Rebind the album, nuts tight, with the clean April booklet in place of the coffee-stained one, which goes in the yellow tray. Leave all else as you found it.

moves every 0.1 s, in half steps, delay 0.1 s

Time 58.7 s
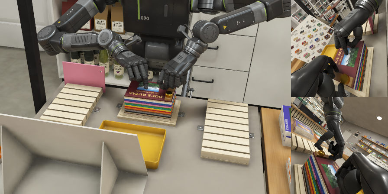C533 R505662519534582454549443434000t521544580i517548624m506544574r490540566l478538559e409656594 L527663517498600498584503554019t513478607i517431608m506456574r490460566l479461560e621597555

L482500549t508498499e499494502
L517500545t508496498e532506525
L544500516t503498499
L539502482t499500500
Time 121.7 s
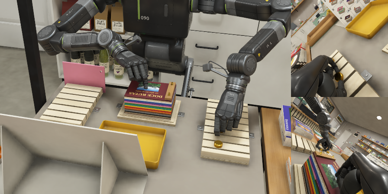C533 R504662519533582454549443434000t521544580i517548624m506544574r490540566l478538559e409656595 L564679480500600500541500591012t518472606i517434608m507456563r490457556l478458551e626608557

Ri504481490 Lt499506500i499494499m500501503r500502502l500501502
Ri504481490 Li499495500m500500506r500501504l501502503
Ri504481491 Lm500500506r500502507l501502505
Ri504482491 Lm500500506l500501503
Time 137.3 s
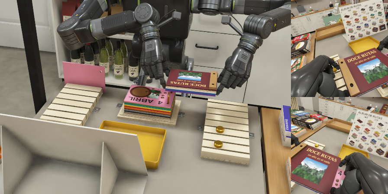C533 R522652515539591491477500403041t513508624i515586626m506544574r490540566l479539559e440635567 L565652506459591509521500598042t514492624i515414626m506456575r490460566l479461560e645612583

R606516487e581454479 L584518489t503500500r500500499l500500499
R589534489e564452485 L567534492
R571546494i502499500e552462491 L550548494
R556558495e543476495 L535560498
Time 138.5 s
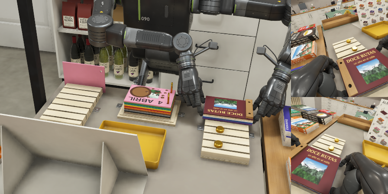C533 R553675510540591491478500403042t514508625i515585625m506544574r490540566l479539559e463630563 L596675500459591509521500598041t510491624i512413625m506456572r490460565l479461558e649619592

Rt506504500
Rt506504500
R504496505t506501500i503502500 L491494504
R499496506 L498494504t505501500i503502500
R490488506t505500500i502503500 L506486501t505503500i503500500m500500501r500500501l500500501
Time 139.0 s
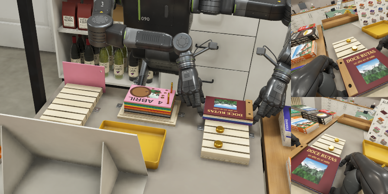C533 R553675510540591491477500403041t514508624i515586625m506544574r490540566l479539559e463630563 L596675501459591509521500598041t511491624i512413625m506456572r490460565l479461558e649619592

R483470507t504499501 L514470498i502498500m500500502
R478448507t502498500 L517446498t502503500
R478426507t498498500i498500500 L519426498t500501500
R484412505t497498500e488438496 L514412498
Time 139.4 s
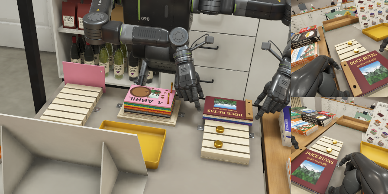C533 R550669511541591490478500402044t518507624i517589625m506544574r490540566l479539559e460628563 L599669500459591509522500598045t515494624i515412625m506456574r490460566l479461559e649619593

R487416504e490432497 L512416499
R489430503e496442500 L509430500
R491452504t499500500e497460501 L504452500
R494468504e499470502 L502466501
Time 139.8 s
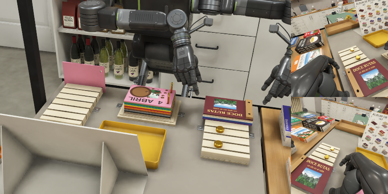C533 R548654511541591490478500402045t516505624i515588625m506544574r490540566l479539559e457616562 L601654499459591509522500598045t515494624i515412625m506456574r490460566l479461559e649618593

R496486503e502484501
hold
hold
hold
Lt500503501i500496500m500500502r500500501
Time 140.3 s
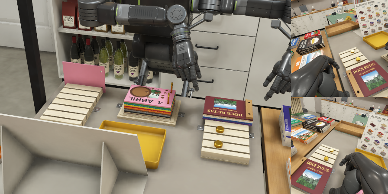C533 R548651511541591491478500402045t515506624i515588625m506544574r490540566l479539559e456612562 L602651499459591509522500598045t515494624i515412625m506456574r490460566l479461559e649617593

Lt500514499i502484496m499496514r499500507l501501503
Lt499527494i504470489m497467537r498487533l501500519
Lt499534486i505469486m498435536r496448548l496473543
Lt498527484i504475486m499423516r496420533l489432534
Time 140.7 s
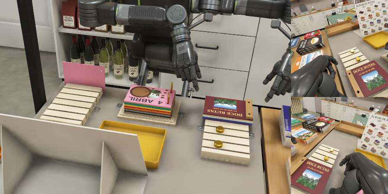C533 R548651511541591491478500402045t515506624i515588625m506544574r490540566l479539559e456612562 L602651499459591509522500598071t515509623i517395621m505450594r489460578l480463566e649617593

Lt500515488m500449498r499426504l491421506
Lt501506493m500476493r501463492l492443482
Lm500491496r502484492l501479486
Lr501493496l501492491
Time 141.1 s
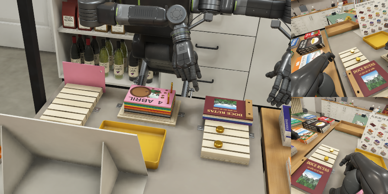C533 R548652511541591491478500402045t515506624i515588625m506544574r490540566l479539559e456612562 L602651499459591509522500598096t514536607i521371607m504374610r487375608l468380589e649617593

Rt500499500i500501500m500500501
Rt500495501i502506501m499502516
Rt500488500i505510501m499514536
Rt500485499i506511500m500545546
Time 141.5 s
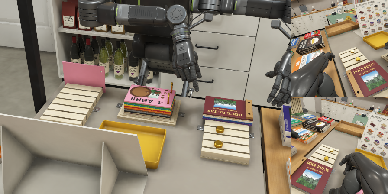C533 R548652511541591491478500402051t515502625i516593626m505544585r490540566l479539559e456612562 L602651499459591509522500598096t515537606i521370607m504370608r488369605l470377586e649617593

Rt500488498i506511498m501558532
Rm501546512
Rm501523501
hold
